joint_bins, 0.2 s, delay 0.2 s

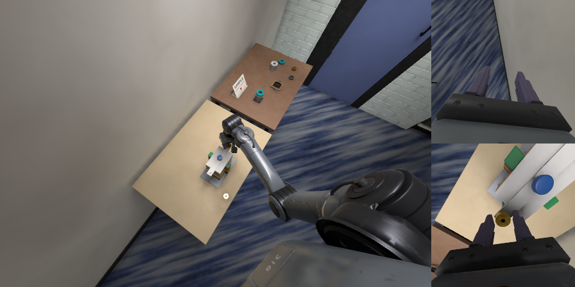R joints 4 0 16 88 -11 -92 17, 443 -337 187, -1 1 -100, 37 93 0, 40. L joints 92 9 113 100 27 -15 75, 304 766 418, 3 65 -76, 100 -4 0, 54. Torso joints 708. Base. Head -41 65. Camera 206 -39 1019, 32 -27 -91, -65 -76 0

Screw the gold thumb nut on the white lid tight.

133 130 136 122 78 128 80 108 128 128 128 128 128 128 128 147 128 128 128 128 128 128
